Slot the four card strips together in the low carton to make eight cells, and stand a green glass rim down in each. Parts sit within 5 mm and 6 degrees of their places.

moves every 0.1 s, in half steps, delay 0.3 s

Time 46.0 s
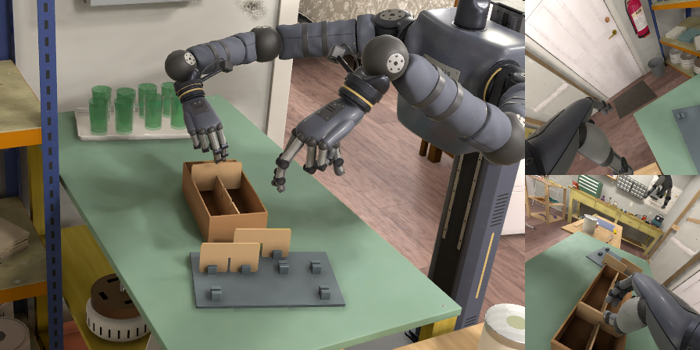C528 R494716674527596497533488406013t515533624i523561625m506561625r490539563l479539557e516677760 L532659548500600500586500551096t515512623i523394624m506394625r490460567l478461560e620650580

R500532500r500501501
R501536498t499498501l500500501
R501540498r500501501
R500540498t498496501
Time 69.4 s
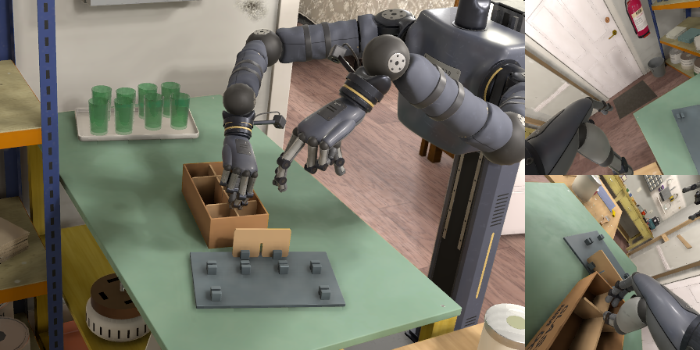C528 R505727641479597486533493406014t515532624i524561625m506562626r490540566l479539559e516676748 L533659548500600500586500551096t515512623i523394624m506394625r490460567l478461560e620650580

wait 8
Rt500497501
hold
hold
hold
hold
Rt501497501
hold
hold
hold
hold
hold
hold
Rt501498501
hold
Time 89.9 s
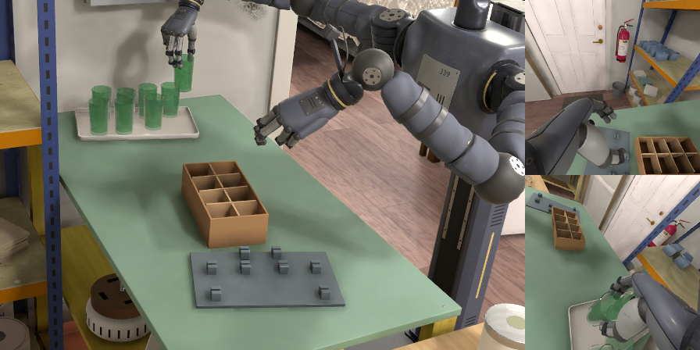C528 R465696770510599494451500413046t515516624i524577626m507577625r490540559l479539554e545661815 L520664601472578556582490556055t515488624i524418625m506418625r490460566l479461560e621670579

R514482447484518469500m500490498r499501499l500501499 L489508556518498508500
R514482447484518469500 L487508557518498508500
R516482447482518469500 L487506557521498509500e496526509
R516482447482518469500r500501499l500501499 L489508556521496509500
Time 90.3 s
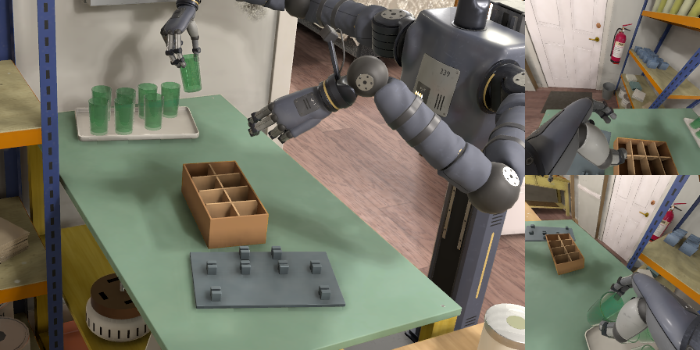C528 R470691756532592478439503421046t515516624i523577625m506577625r490541558l479540552e540661811 L517666615465565567582486556055t515488624i524418625m506418625r490460566l479461560e620678581

R518482446484518469500 L490510558521496509500
R518482446484518469500 L490508558519498510500
R516484447484520469500 L489508556519498510500
R516484447482520469500 L488508559520498507500
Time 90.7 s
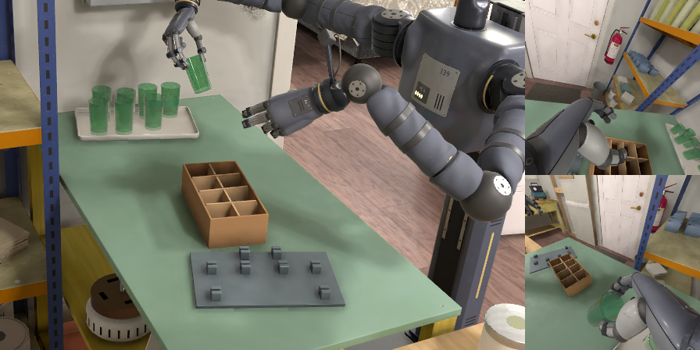C528 R473687746547581464431508428046t515516624i523577625m506577625r490542557l478541552e538662809 L514667626460554574582484556055t515488624i524418625m506418625r490460566l479461560e619682583

R518484448482518469500 L488508559520496507500
R518484448484518469500 L490508558519496510500
R518482446484518469500 L490510558519498510500
R520484446484518469500 L490508558521498509500
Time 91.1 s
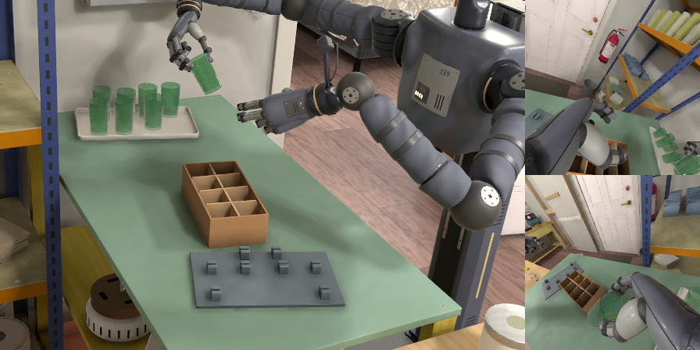C528 R478682732558561446424518438046t515516624i523577625m506577625r490542556l478542551e538663809 L511668641455538581582480554055t515488624i524418625m506418625r490460566l479461560e615691589

R520484446484518469500 L487508557521496509500
R518484448482520469500 L488508559518496508500
R520484448482520469500 L488508559518498508500e483538541
R520484446484518469500 L488508559521498509500e486540545
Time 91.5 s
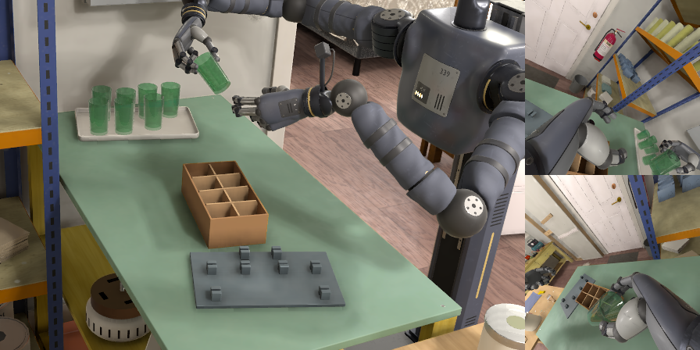C528 R482678719562540432421529446046t515516624i523577625m506577625r490542556l478542551e538664809 L509670653451522584582478553055t515488624i524418625m506418625r490460566l479461560e611700596

R520484446484518469500 L488510559521496509500
R520486448485518471500 L489510556518496508500
R518488456486514477500 L491508548516498506500
R513490468489510482500 L494504534512498505500
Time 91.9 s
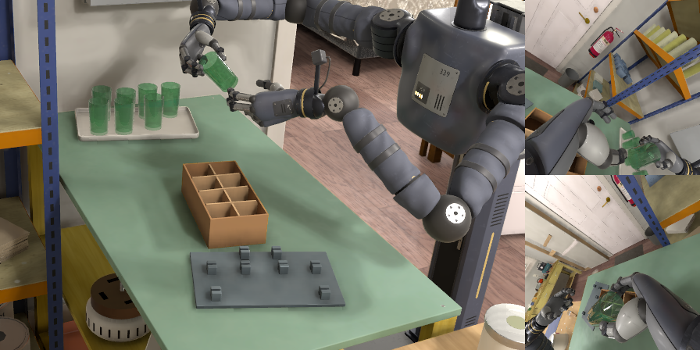C528 R486674707558516420422541452046t515516624i523577625m506577625r490542556l478542551e538665809 L506671666449507586582476551055t515488624i524418625m506418625r490460566l479461560e608709606

R506494484495506489500 L498502517
hold
hold
L500500500
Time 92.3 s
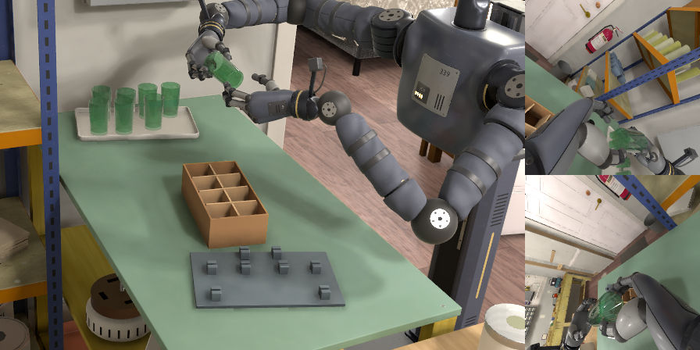C528 R489671699551500414426550455046t515516624i523577625m506577625r490542556l478542551e538666809 L504672675447496585582474550055t515488624i524418625m506418625r490460566l479461560e607715615

L499500502
L497506511505496503500
L493508520510494506500
L485506531507494504500
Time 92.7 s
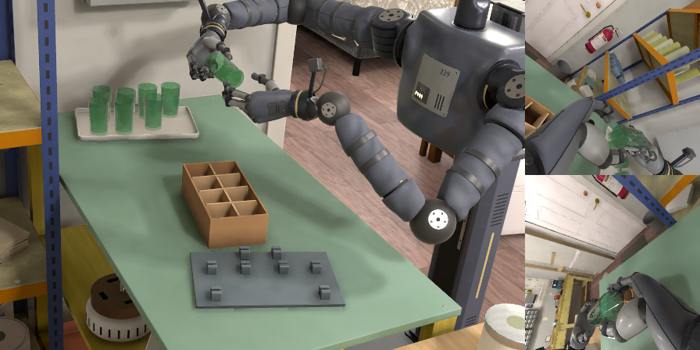C528 R489671699551500414426550456046t515516624i523577625m506577625r490542556l478542551e538666809 L503672676447496585582474550055t515488624i524418625m506418625r490460566l479461560e606715615

L481498533t500495500i500504500m500504500
L485498524t500494500i500505500m500505500
L492498510i500505500m500505500
Lt500496500i500505500m500505500
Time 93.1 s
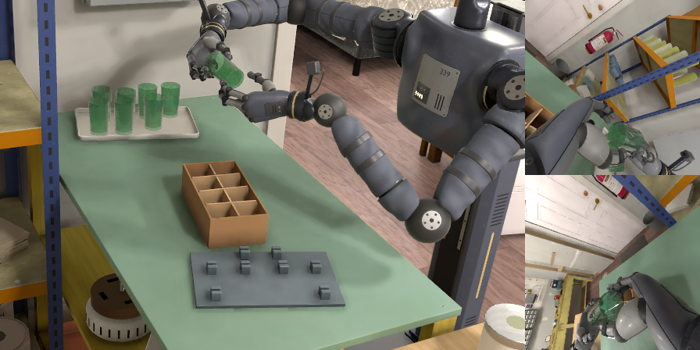C528 R489671699551500414426550456046t515516624i523577625m506577625r490542556l478542551e538665809 L500673681444490582581474552054t515488624i524419625m506419625r490460566l479461560e605719624

L502500500t500496500i500505500m500505500
Li500502500m500501500
Lt500494499i500503499m500503499r500500499l500500499
Lt501486498i499506499m500506498r500500497l500500497
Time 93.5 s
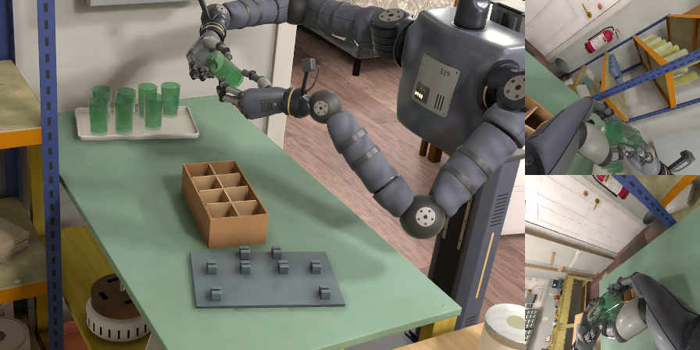C528 R489671699551500414426550456046t515516624i523577625m506577625r490542556l478542551e538665809 L499673682444490582581474552043t515483624i524425626m506425626r490460566l479461560e604719626

Rt501516498i499491499m500493499r500501500 Lt501480496i499510498m500510497l501500497
Rt500505500i500497500m500498500 Lr500500497
Rt500499500i500501500m500501500r500499500 Lt501481495i499512498m500511497r500500497l501499497
Rt500498500i500502500m500502500r500499500
R499500502t501497500i500503500m500503500 L501500498t502481496r500500497
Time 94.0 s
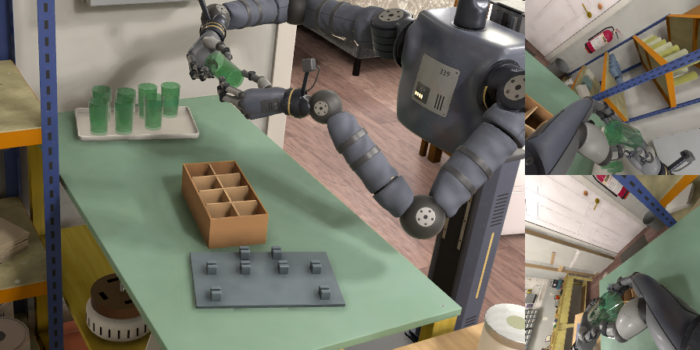C528 R489671699551500414426550456047t515516624i523577626m506577625r490543556l478542551e538666809 L499673683444490582581474552040t515480624i524425625m506425625r490460564l479461557e604719626

R489498515500500502500t501497500i500504500m500504500 L506500490r500500497l500500498e504496484
R481498530503500503500t501494500i500507500m500507500r500500503l500498503 L511500485498502500500
R474508544511498510500i500505500r500499503l500499503 L505504486487506499500r500499497l500500498
R469520551519494518500t500497500r500499507l501498506e501486504 L498508490477512499500
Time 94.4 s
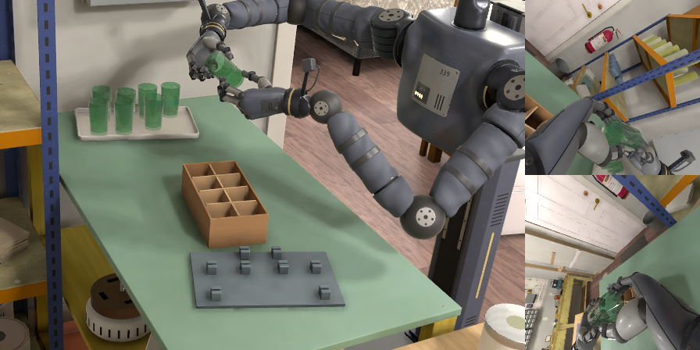C528 R488671699551500414426550456052t515513625i524580626m506580625r490542556l478542551e538665809 L500673682444490582581474552040t515480624i524426625m506426625r490460560l479460554e604719624

R466526556524492523500l501500503e498488499 L490510494468516497500
R466526556527492526500l500500503 L486510495465516498500r499499499l500499499
R468530553529490526500r500500502l500500502 L485510498465516498500
R468528553527490526500r500500502 L485512499465516498500
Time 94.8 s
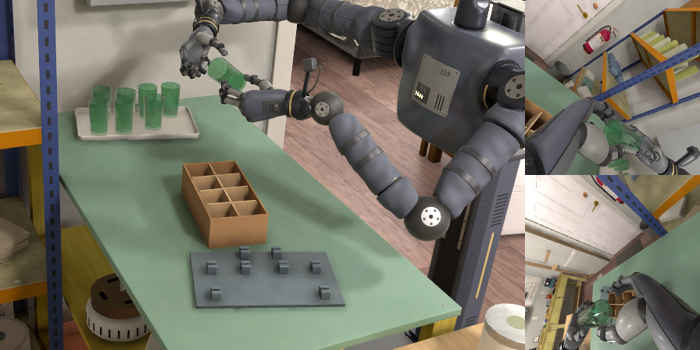C528 R482674709553513416422547458063t515508625i524585626m506586625r490541562l478540556e539663810 L500675680449501586584480550040t515481624i524426625m506426625r490459557l479460552e603711614

R468530553528492528500r500500502 L485512498465516498500r500499499l500499499
R468530555530492528500l500500501 L485510499464518497500
R470530555529490526500 L487510499464516497500
R470530553527490526500 L487510499465516498500
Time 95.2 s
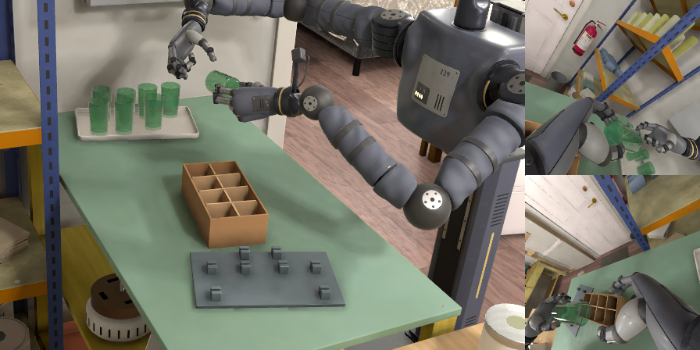C528 R475681721553540425416539462063t515507625i524585626m506586625r490541565l478540558e538663809 L497678680460525588590491544040t515481624i524426625m506426625r490458557l478459551e598698607

R470530553527492526500l501499501 L486512501465516498500
R470530553530492528500 L486510503463516499500t503479496r500499500
R472530552530492528500 L486510503463516499500
R472532552527492526500 L486512503465516498500
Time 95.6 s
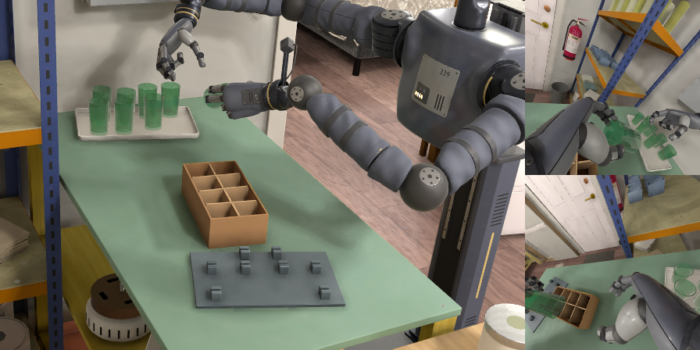C528 R469688732548561437412531463063t515507625i524585626m506586625r490541566l478540559e537663808 L495681679470545584594499534040t515481624i524426625m506426625r490458556l478458551e595689605

R470532553527492526500 L486512501464516497500
R470532553529492526500 L486512503464518497500e474452521
R472532552529490526500 L486512503465516498500
R472532552528490528500 L486512503465516498500
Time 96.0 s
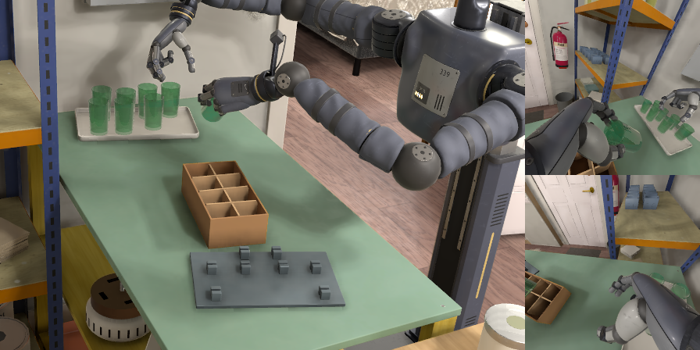C528 R461696746535583457409519463063t515507625i524585626m506586625r490541566l479539560e538663809 L492685680481569570598506520039t515481624i524426625m506426625r490457556l478458551e588677608

R472534552528492528500 L487512505465516498500
R472534552527492526500 L487512505465516498500
R473534550527492526500 L487514505465516498500e480460534
R474536546525492525500 L487514505465516498500e481448533
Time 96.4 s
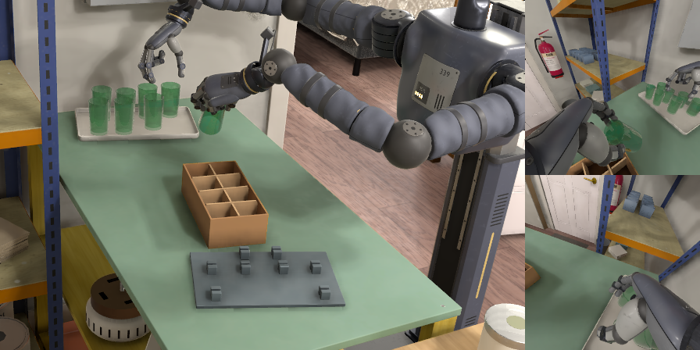C528 R453704758519596478409509460063t515507625i524585626m506586625r490541566l479539560e539663810 L489689680491586550600507506039t516481624i524426625m506426625r490457556l478458551e583668614

R485544531518494516500 L487514505465516498500e481440540
R494546516510498508500 L487512505465516498500e484450543
R497532505503500503500 L488514503465516498500
R498514500 L488520503469514499500
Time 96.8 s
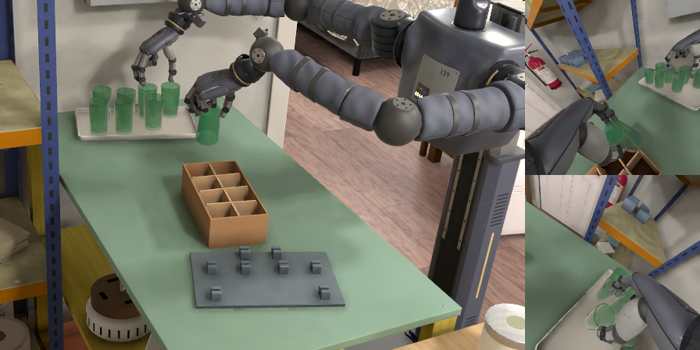C528 R447712769502600497411501455063t515507625i524585626m506586625r490541566l479539560e541664812 L487692680497596527600505492039t516481624i524426625m506426625r490457556l478458551e578658622

L492530502479510499500
L499536502490504500500
L500526500496502501500
L502510500
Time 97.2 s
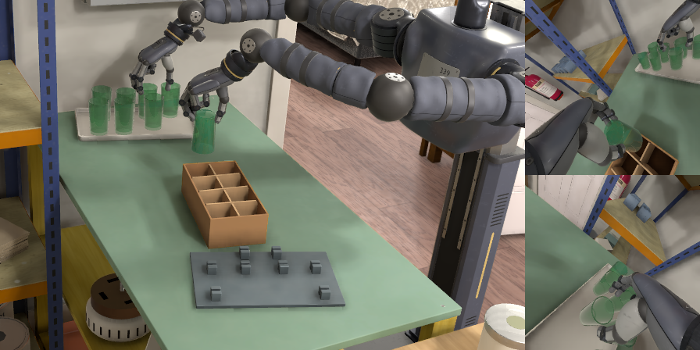C528 R446718771500600500411500455063t515507625i524585626m506586625r490541566l479539560e541664812 L484696680500600505598501481039t516481624i524426625m506426625r490457556l478458551e576654629

hold
hold
L500500500
hold
